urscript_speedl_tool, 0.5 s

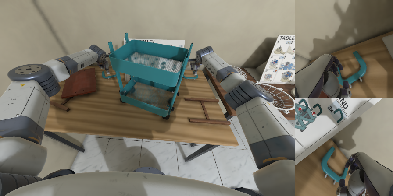R 361 454 656, 26 97 0, 2 0 100, 20, tips 17 23 107, 17 72 108, 6 44 74, -10 40 66, -22 39 60. L -312 458 672, 0 100 0, 34 0 -94, 20, tips 17 -23 107, 17 -72 108, 6 -43 74, -10 -40 66, -22 -39 60. Base. Head 5 49. Camera 513, 0 76 65, 100 0 0

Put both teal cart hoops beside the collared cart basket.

speedl(in_tool([0.006, 0.000, 0.022, 0.00, 0.00, 0.00]), a=5) # right
rq_move(202) # right
set_thumb([0.000, 0.000, 0.000]) # right
set_index([0.000, 0.000, 0.000]) # right
set_middle([0.000, 0.000, 0.000]) # right
set_ring([0.000, 0.000, 0.000]) # right
set_little([0.000, 0.000, 0.000]) # right
speedl(in_tool([0.000, 0.000, 0.021, 0.00, 0.00, 0.00]), a=5) # left
rq_move(203) # left
set_thumb([0.000, 0.000, 0.000]) # left
set_index([0.000, 0.000, 0.000]) # left
set_middle([0.000, 0.000, 0.000]) # left
set_ring([0.000, 0.000, 0.000]) # left
set_little([0.000, 0.000, 0.000]) # left
set_base([0.000, 0.000, 0.000])
set_head([0.00, 0.00])
